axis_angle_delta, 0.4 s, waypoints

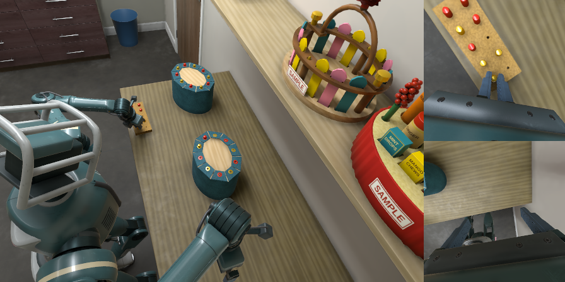R 385 -288 413, 0 0 -100, 0 -100 0, 110. L 281 493 39, 23 25 -94, 72 -70 -1, 13. Base. Camera 263 -437 1080, 26 56 -79, 94 -33 7

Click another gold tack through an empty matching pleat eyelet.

right position: 0.0 0.0 0.0
left position: 6.1 -5.0 12.7; rotation: 0.00 -0.01 -1.00 12.5; gripper: 0.0
base: 0.0 0.0 0.0
